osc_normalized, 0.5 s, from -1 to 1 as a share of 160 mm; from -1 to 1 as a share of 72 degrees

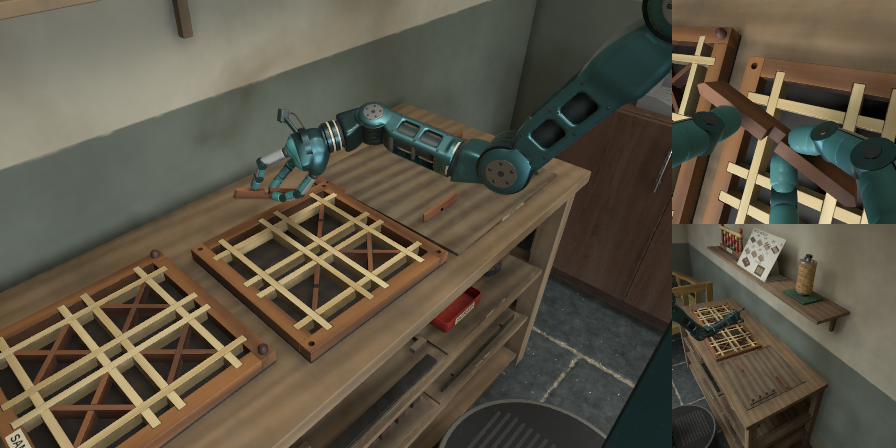R 630 265 163, 47 46 -76, -21 -77 -60, 27, tips 0 -40 153, 11 6 152, -11 6 152. Base. Camera -98 803 745, 57 -56 -60, -70 -71 0

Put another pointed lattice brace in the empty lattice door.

[-0.099, 0.153, -0.033, -0.057, 0.228, -0.230, 0.83, 0.000, 0.000, 0.000, 0.000, 0.000, 0.000, 0.000, 0.000, 0.000, 0.000, 0.000, 0.000]
